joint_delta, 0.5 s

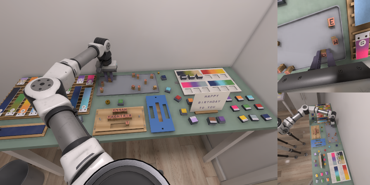R joints -37 94 97 69 84 84 -21, 874 28 31, 1 0 -100, 20 98 0, 19. Torso joints 581. Base. Head -13 48. Camera 247 -17 571, 65 -15 -74, -22 -98 0

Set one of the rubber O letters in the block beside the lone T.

R499511492500492511500491 B500500500
